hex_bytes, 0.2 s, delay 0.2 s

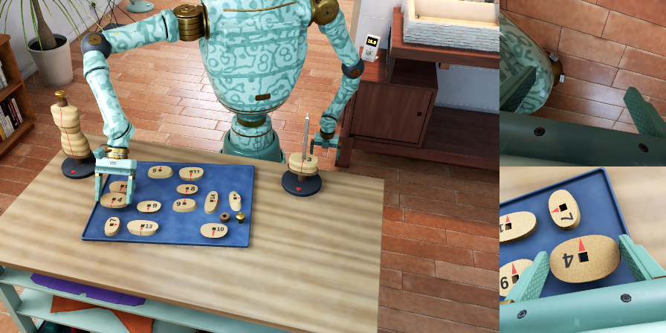R -409 978 999, -8 76 -64, -99 1 14, 85. L 355 1400 1720, 0 100 0, 98 0 -21, 110. Base. Camera 1862, 0 65 76, 100 0 0

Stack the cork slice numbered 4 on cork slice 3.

86A5E765D7E87EA81347B800800800800800800000800800800
